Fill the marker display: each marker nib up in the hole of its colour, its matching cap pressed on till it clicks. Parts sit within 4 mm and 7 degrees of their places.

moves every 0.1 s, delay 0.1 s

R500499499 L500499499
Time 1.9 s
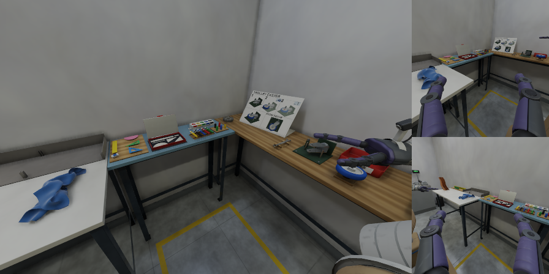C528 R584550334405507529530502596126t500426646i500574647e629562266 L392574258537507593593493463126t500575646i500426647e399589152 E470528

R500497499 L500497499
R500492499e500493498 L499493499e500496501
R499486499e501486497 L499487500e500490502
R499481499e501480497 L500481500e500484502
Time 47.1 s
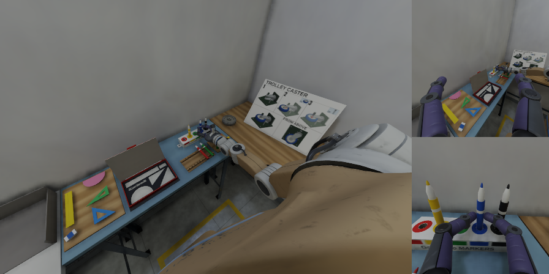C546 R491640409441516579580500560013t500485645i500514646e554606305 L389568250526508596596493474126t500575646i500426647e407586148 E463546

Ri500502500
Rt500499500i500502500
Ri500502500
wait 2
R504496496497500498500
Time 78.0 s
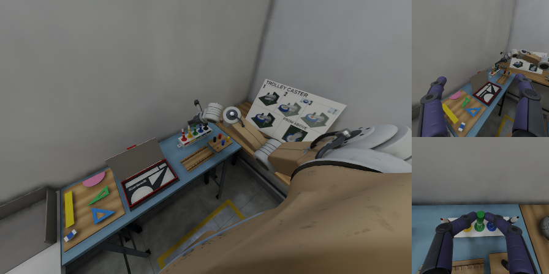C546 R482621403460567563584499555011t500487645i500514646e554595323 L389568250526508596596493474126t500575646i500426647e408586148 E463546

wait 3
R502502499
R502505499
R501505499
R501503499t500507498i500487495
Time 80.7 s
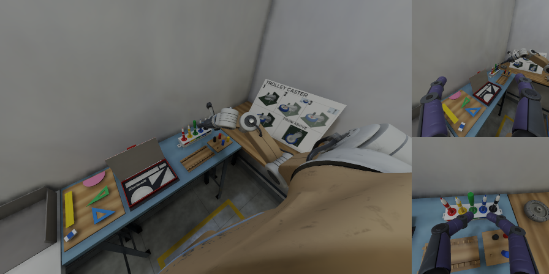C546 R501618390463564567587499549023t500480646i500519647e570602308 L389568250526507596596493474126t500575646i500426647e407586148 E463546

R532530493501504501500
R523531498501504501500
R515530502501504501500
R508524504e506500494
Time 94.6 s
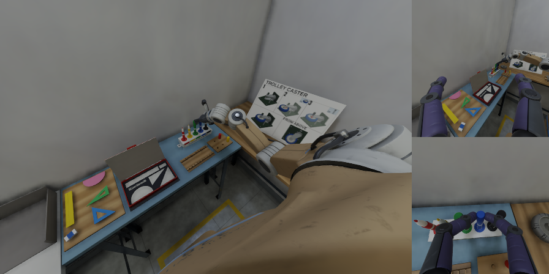C546 R490624409461564566586500551011t500487645i500514646e557597321 L389568250526507596596493474126t500575646i500426647e407586148 E463546

R502493500
R502491500
R501491499
R501494499
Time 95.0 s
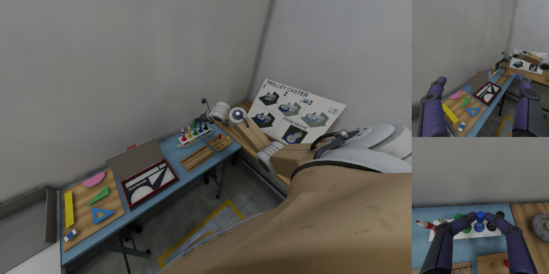C546 R491622409461565565586500551011t500486645i500514646e556597321 L389568250526508596596493474126t500575646i500426647e407586148 E463546

hold
hold
hold
hold
R501503499
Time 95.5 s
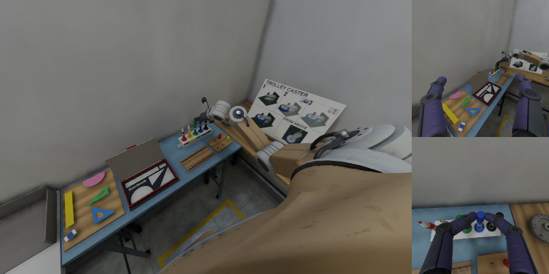C546 R491621409461565565586500551011t500486645i500514646e556596321 L389568250526508596596493474126t500575646i500426647e407586148 E463546

R501507499t500507497i500489496
Rt500502499i500496499
R501501500t500499500i500501500
Rt500497500i500503500
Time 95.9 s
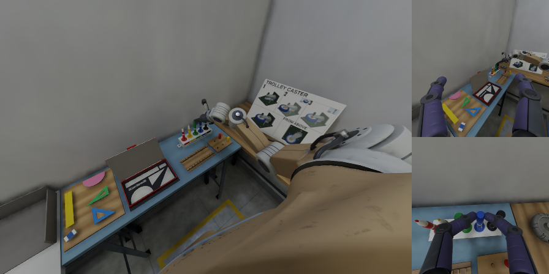C546 R491623409461565565586500551012t500485645i500514646e556597321 L389568250526508596596493474126t500575646i500426647e407586148 E463546

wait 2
Rt500499500i500501500
Rt500499500i500501500
Ri500501500
Rt500499500
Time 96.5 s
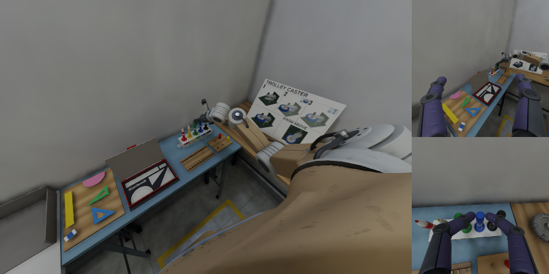C546 R491623409461565565586500551019t500482645i500518646e556597321 L389568250526508596596493474126t500575646i500426647e407586148 E463546

hold
R502497498t500498500i500502500
R507490492
R514484484501502500500e510505492
R527483477501503501500e517509484
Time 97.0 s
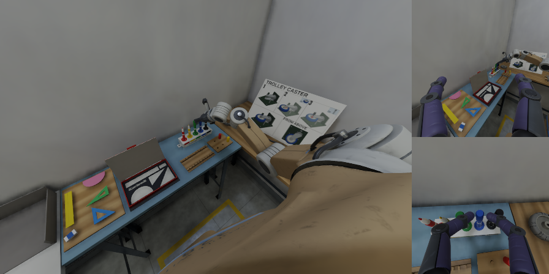C546 R492621406461565566586500551022t500480645i500519646e557597320 L389568250526508596596493474126t500575646i500426647e408586147 E463546

R538488472501504501500e522512476
R546501473501505501500
R548515478501505501500
R543528486501504501500
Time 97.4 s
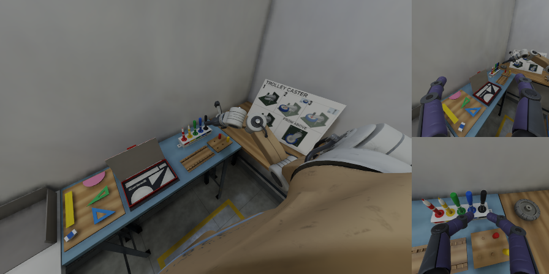C546 R510620395465563570589500545023t500480645i500520646e570603307 L389568250526507596596493474126t500575646i500426647e407586148 E463546

R536535493502504500500
R525536499502504500500
R514531503502504500500
R505522504
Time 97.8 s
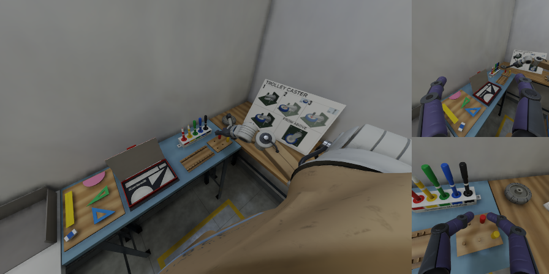C546 R521635394468561572592500540023t500480645i500520646e578604297 L388568250526508596596493474126t500575646i500426647e407586148 E463546

R501513503501502500500e499501500
R500505501
R501501500
hold
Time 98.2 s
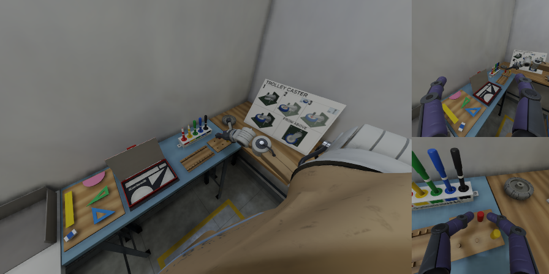C546 R521639395470561573592500539023t500480645i500520646e578604297 L389568250526508596596493474126t500575646i500426647e407586148 E463546

hold
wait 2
R500505503
R498512506499500501500
R498515506
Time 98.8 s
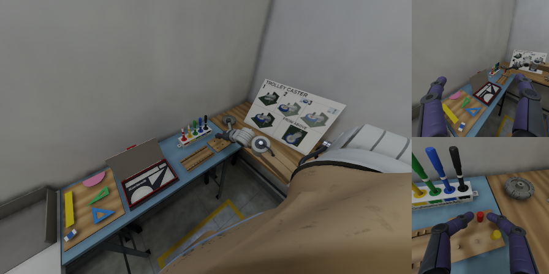C546 R521640397470561573592500538023t500480645i500520646e578604297 L389568250526508596596493474126t500575646i500426647e407586148 E463546

R498514505
R499510504
R499506502t500504500i500496500
R500503500
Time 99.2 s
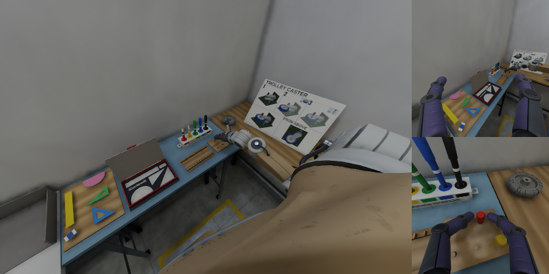C546 R520646399469561573592501539023t500480645i500520646e575605299 L389568250526508596596493474126t500575646i500426647e407586148 E463546

R501501500i500496500
Rt500503500i500496500
R501499500t500503500i500496500
Rt500501501i500500501
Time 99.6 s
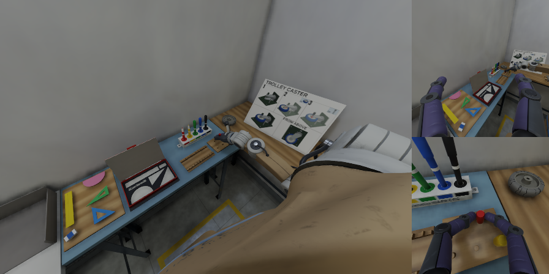C546 R520647399469561573592501539014t500484646i500515647e574605299 L389568250526508596596493474126t500575646i500426647e407586148 E463546

Rt500502499i500494498
Rt500506497i500488495
Rt500510495i500483492
Ri500485494
Rt500510496i500485494
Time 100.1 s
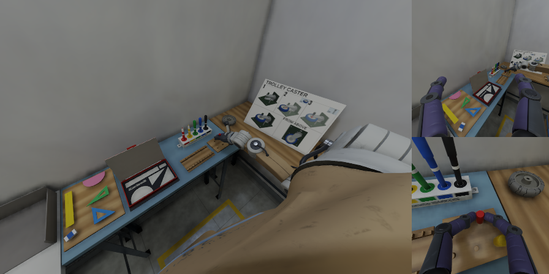C546 R520647399469561573592501539011t500486645i500513646e574605299 L389568250526508596596493474126t500575646i500426647e407586148 E463546

R500497499
R499487499500498500500
R495476499500497500500
R486466498500496500500
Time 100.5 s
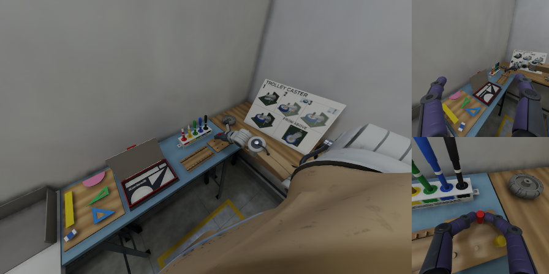C546 R519643399468561572592500540011t500486645i500513646e574605299 L389568250526508596596493474126t500575646i500426647e407586148 E463546

R476460496500496500500e493497513
R469461494500496500500e486498516
R463463493499495500500e478499517
R457466493499495500500
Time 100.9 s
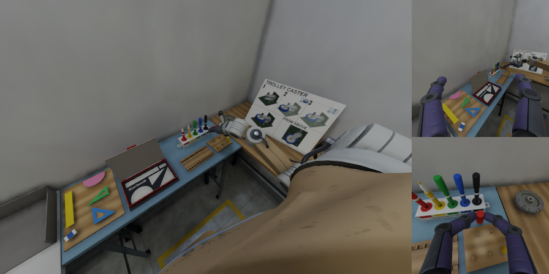C546 R508628397464561570589500545011t500486645i500513646e572604304 L389568250526508596596493474126t500575646i500426647e407586148 E463546

R456470493500496500500
R453474492500495500500
R452477491500495501500
R453481491500495501500e471492516
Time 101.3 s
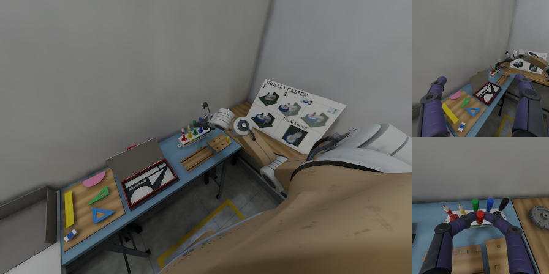C546 R488616394460562568586500551011t500486645i500513646e559603310 L389568250526508596596493474126t500575646i500426647e407586148 E463546

R456486492499495500500e475491515
R463493493500495500500
R471499494500495501500
R484504497500496501500
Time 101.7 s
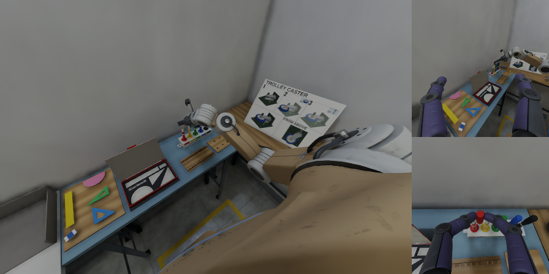C546 R469612391455562564582501558011t500486645i500513646e548600317 L389568250526508596596493474126t500575646i500426647e408586148 E463546

R493506498500496501500
R499504499
hold
hold
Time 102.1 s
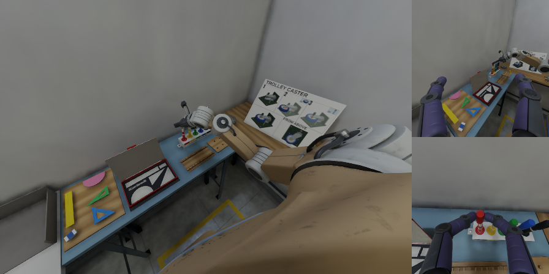C546 R467614390452562562580501560011t500486645i500513646e547600317 L389568250526507596596493474126t500575646i500426647e408586148 E463546

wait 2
R502506501500500499500
R502514501500501498500
R502517501501501499500
R502516500
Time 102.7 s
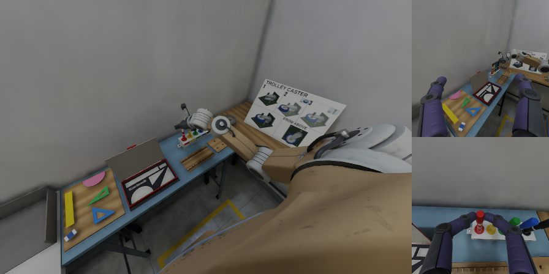C546 R467618391453562563580500560011t500486645i500513646e548599317 L389568250526507596596493474126t500575646i500426647e408586148 E463546

R502513499
R502509500
R502507500
R501505499
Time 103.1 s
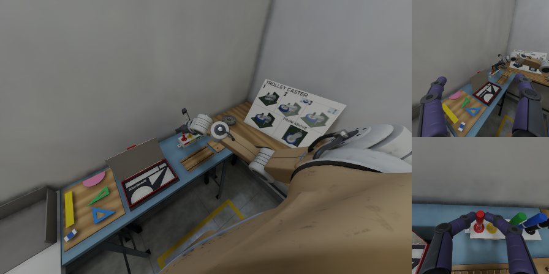C546 R467624391453562563580499560011t500486645i500513646e550600317 L389568250526507596596493474126t500575646i500426647e408586148 E463546

R502504499
R502502500
R502498500
R502493500
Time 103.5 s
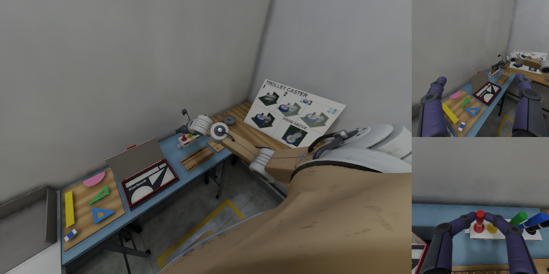C546 R467624391453561564580499560011t500486645i500513646e550600317 L389568250526507596596493474126t500575646i500426647e407586148 E463546

R502491500e499498504
R501491500
R501494499
hold
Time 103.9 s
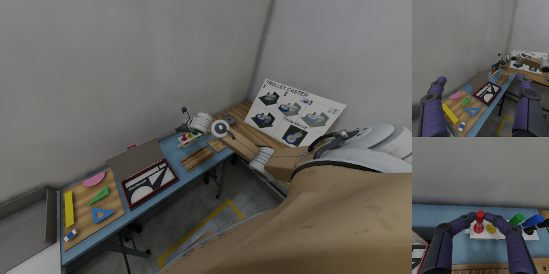C546 R467621391453562563580499560011t500486645i500513646e550599317 L389568250526508596596493474126t500575646i500426647e407586148 E463546

hold
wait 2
R501503500
R502506500t500507498i500489496
R502505500t500502499i500496499
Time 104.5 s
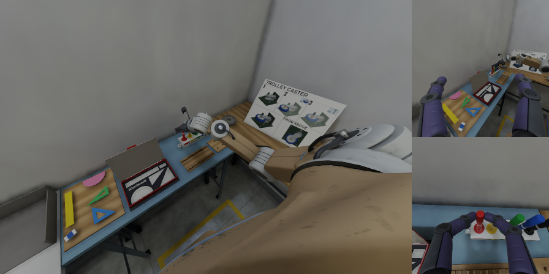C546 R467622391453562563580499560011t500486645i500513646e550599317 L389568250526507596596493474126t500575646i500426647e408586148 E463546

Rt500499500i500501500
Rt500497500i500503500
hold
hold
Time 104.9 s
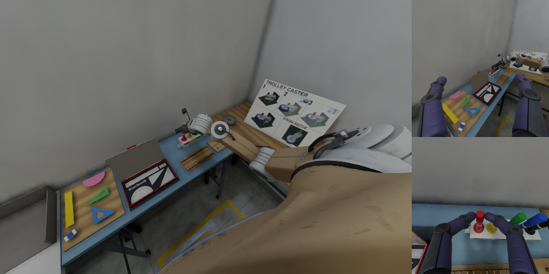C546 R467623391453562563580499560016t500483645i500516646e550600317 L389568250526507596596493474126t500575646i500426647e408586148 E463546

Ri500502500
hold
Rt500499500
Ri500501500
Rt500499501
R503497498t500498501i500502500
R508492494500501500500
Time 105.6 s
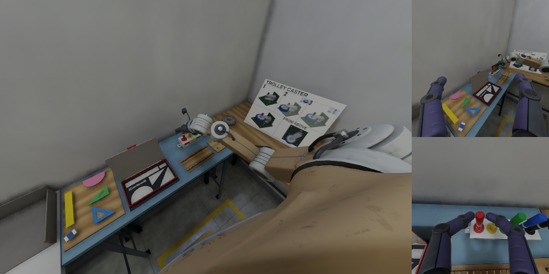C546 R467623391453562563580499560021t500481646i500519646e551600317 L389568250526507596596493474126t500575646i500426647e408586148 E463546

R516486490499503500500t500499500
R529484487499504500500
R541485486500504500500
R548491488500504500500e521510478
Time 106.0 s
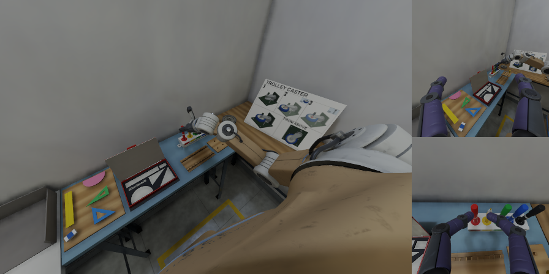C546 R476618386456562565583500556023t500480646i500520647e554602314 L389568250526507596596493474126t500575646i500426647e408586148 E463546

R552496492499505500500
R554502495499505499500
R554506497499504499500
R554510499499504499500e517504479
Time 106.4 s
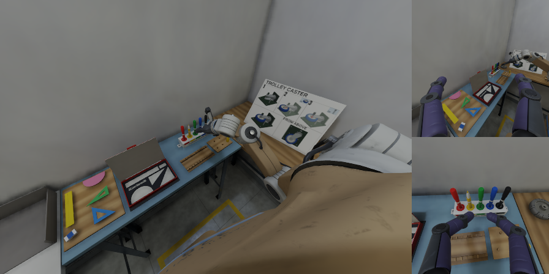C546 R497618383460563567586500551023t500480646i500520647e561607303 L389568250526507596596493474126t500575646i500426647e407586148 E463546

R552513500499504499500e526500484
R552516503500504500500e530498484
R548519504500505500500
R544522506499505499500
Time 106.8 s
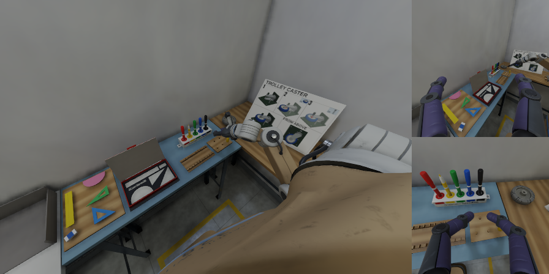C546 R518624384464563569589500547023t500480646i500520647e571608294 L389568250526507596596493474126t500575646i500426647e407586148 E463546

R538524507499505499500
R527523507500504500500
R517521507500504500500
R509517505
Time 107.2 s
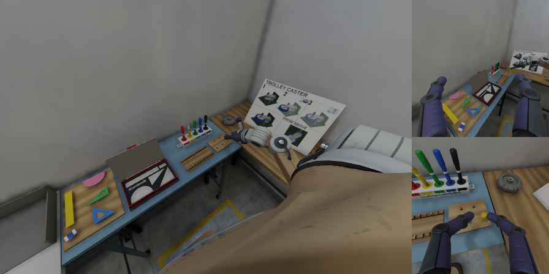C546 R533635388469564570592500540023t500480646i500520647e577607287 L388568250526508596596493474126t500575646i500426647e407586148 E463546

R503511503500502500500
R501505501
hold
hold
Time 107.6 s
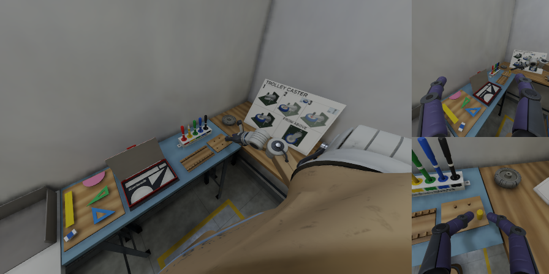C546 R533638389470564571592500539023t500480646i500520647e576607287 L388568250526508596596493474126t500575646i500426647e407586148 E463546

hold
hold
R499505504501500500500
R497511507
R496514508
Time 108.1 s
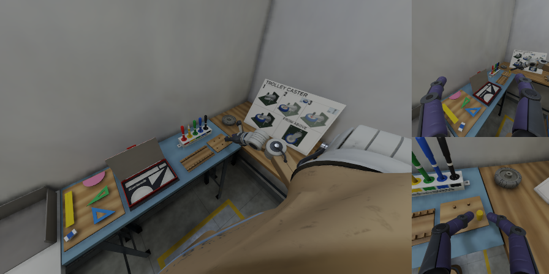C546 R533640390470564571592500539023t500480646i500520647e576608287 L388568250526508596596493474126t500575646i500426647e407586148 E463546

R497514507
R499510504
R500506502t500505500i500495500
R500503501
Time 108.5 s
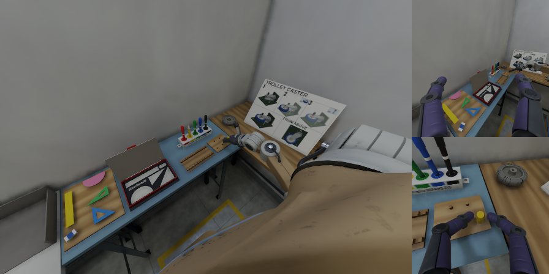C546 R532645392470564571592500539023t500480646i500520647e573608288 L389568250526508596596493474126t500575646i500426647e407586148 E463546

Rt500505500i500495500
Rt500505500i500495500
Rt500501500i500499500
Rt500504498i500493497
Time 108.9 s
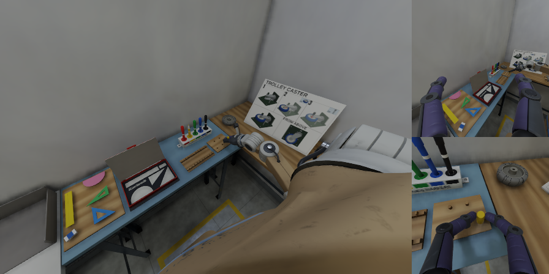C546 R531646393470564571592500539013t500486647i500516647e573608289 L389568250526508596596493474126t500575646i500426647e407586148 E463546

Rt500508496i500487494
Rt500511495i500484493
hold
R501499500
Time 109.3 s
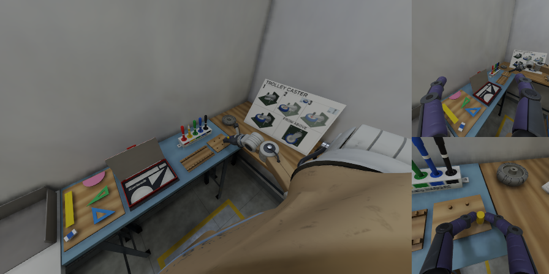C546 R531646393470564571592500539011t500486646i500514646e573608289 L389568250526508596596493474126t500575646i500426647e407586148 E463546

hold
R500497500
R498487499
R494476500500498500500
R485466501500497500500e499497514
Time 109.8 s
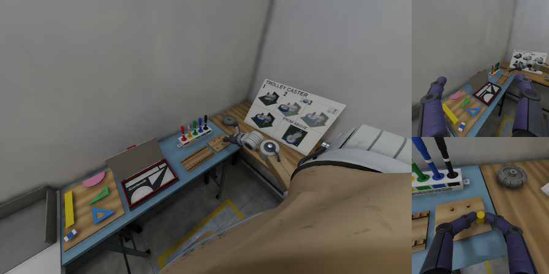C546 R530642393470564571592500540011t500487646i500514646e573608290 L389568250526508596596493474126t500575646i500426647e407586148 E463546

R474459502500496500500
R464459502500496500500
R459464503500496500500
R454468503500496500500
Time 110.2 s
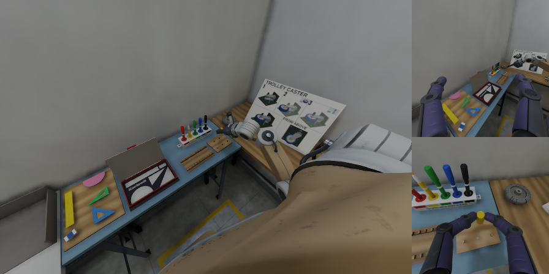C546 R518628394467563570590499544011t500487646i500514646e569607296 L388568250526508596596493474126t500575646i500426647e407586148 E463546

R452471503500496500500
R451475503499496500500e470492525
R449477503499496501500e473490526
R451482503500496501500
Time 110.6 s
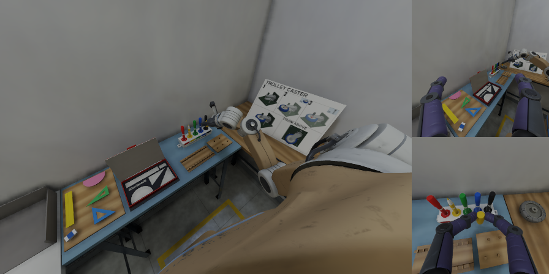C546 R497617395463564567587499549011t500487646i500514646e557606306 L389568250526508596596493474126t500575646i500426647e407586148 E463546

R454487503500495500500
R460493502500495500500
R468499502500496500500
R482504501500497501500
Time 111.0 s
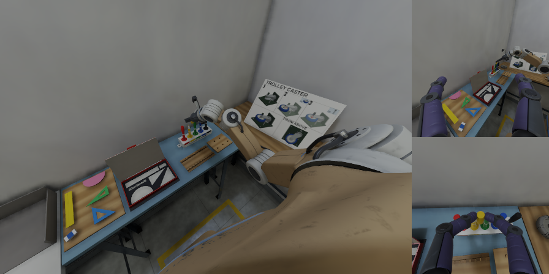C546 R479612396459564565584499554011t500487646i500514646e548600315 L389568250526508596596493474126t500575646i500426647e408586148 E463546

R492506500500497501500
hold
hold
hold
